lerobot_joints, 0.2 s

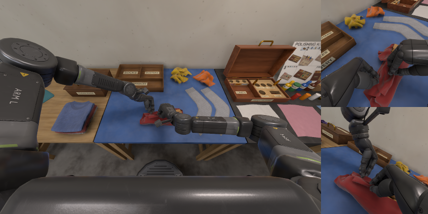R joints 51 35 -90 119 -1 -62 94, 403 4 68, 20 34 -92, 94 18 27, 0, tips 14 39 125, 22 50 126, 3 49 126, -12 46 122, -28 49 109. L joints 100 24 -139 91 130 -17 15, 435 55 55, -46 -25 -85, -82 49 30, 0, tips 14 -40 125, 21 -51 126, 4 -48 126, -12 -47 122, -28 -49 110. Torso joints 362. Base. Head 0 54. Camera 67 0 623, 58 0 -82, 0 -100 0
{"right_j1.pos": 51.2, "right_j2.pos": 34.9, "right_j3.pos": -90.0, "right_j4.pos": 119.1, "right_j5.pos": -1.3, "right_j6.pos": -61.9, "right_j7.pos": 93.6, "right_grip.pos": 0, "right_thumb_x.pos": 14.2, "right_thumb_y.pos": 39.0, "right_thumb_z.pos": 125.0, "right_index_x.pos": 22.2, "right_index_y.pos": 50.4, "right_index_z.pos": 125.7, "right_middle_x.pos": 2.9, "right_middle_y.pos": 49.2, "right_middle_z.pos": 126.2, "right_ring_x.pos": -12.5, "right_ring_y.pos": 46.5, "right_ring_z.pos": 122.0, "right_little_x.pos": -27.6, "right_little_y.pos": 48.7, "right_little_z.pos": 109.5, "left_j1.pos": 99.6, "left_j2.pos": 23.8, "left_j3.pos": -139.1, "left_j4.pos": 91.3, "left_j5.pos": 129.8, "left_j6.pos": -17.4, "left_j7.pos": 14.8, "left_grip.pos": 0, "left_thumb_x.pos": 14.3, "left_thumb_y.pos": -40.1, "left_thumb_z.pos": 125.2, "left_index_x.pos": 21.2, "left_index_y.pos": -51.3, "left_index_z.pos": 126.0, "left_middle_x.pos": 3.7, "left_middle_y.pos": -48.5, "left_middle_z.pos": 125.5, "left_ring_x.pos": -12.3, "left_ring_y.pos": -47.1, "left_ring_z.pos": 122.0, "left_little_x.pos": -28.1, "left_little_y.pos": -49.1, "left_little_z.pos": 109.6, "t1.pos": 361.8, "forward.pos": 0.0, "left.pos": 0.0, "turn_left.pos": 0.0, "pan.pos": 0.0, "tilt.pos": 54.5}

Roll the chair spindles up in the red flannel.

{"right_j1.pos": 51.2, "right_j2.pos": 34.9, "right_j3.pos": -90.0, "right_j4.pos": 119.1, "right_j5.pos": -1.3, "right_j6.pos": -61.9, "right_j7.pos": 93.6, "right_grip.pos": 0, "right_thumb_x.pos": 16.5, "right_thumb_y.pos": 58.8, "right_thumb_z.pos": 117.3, "right_index_x.pos": 19.9, "right_index_y.pos": 38.9, "right_index_z.pos": 121.0, "right_middle_x.pos": 4.7, "right_middle_y.pos": 42.6, "right_middle_z.pos": 122.8, "right_ring_x.pos": -12.5, "right_ring_y.pos": 47.3, "right_ring_z.pos": 122.0, "right_little_x.pos": -27.3, "right_little_y.pos": 49.5, "right_little_z.pos": 109.5, "left_j1.pos": 99.6, "left_j2.pos": 23.8, "left_j3.pos": -139.1, "left_j4.pos": 91.3, "left_j5.pos": 129.8, "left_j6.pos": -17.4, "left_j7.pos": 14.8, "left_grip.pos": 1, "left_thumb_x.pos": 16.5, "left_thumb_y.pos": -60.3, "left_thumb_z.pos": 117.6, "left_index_x.pos": 20.3, "left_index_y.pos": -38.9, "left_index_z.pos": 121.1, "left_middle_x.pos": 4.1, "left_middle_y.pos": -42.7, "left_middle_z.pos": 123.2, "left_ring_x.pos": -12.3, "left_ring_y.pos": -47.5, "left_ring_z.pos": 121.9, "left_little_x.pos": -27.1, "left_little_y.pos": -49.8, "left_little_z.pos": 109.6, "t1.pos": 361.8, "forward.pos": -0.1, "left.pos": 0.0, "turn_left.pos": 0.0, "pan.pos": 0.0, "tilt.pos": 54.4}
